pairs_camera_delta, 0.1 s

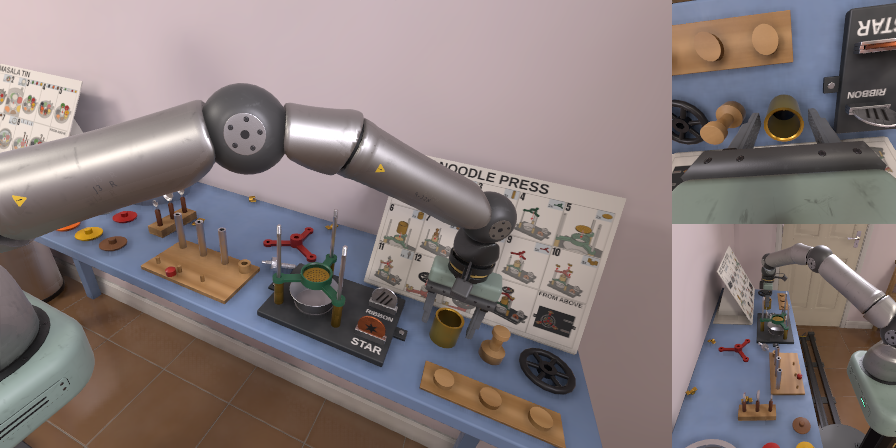R 206 181 613, -9 85 51, -91 -28 31, 69. Base. Camera 490, 9 -85 -51

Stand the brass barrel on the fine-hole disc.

position x=+0 y=-1 z=+0 rotation rx=+0.0 ry=+0.2 rz=+0.1
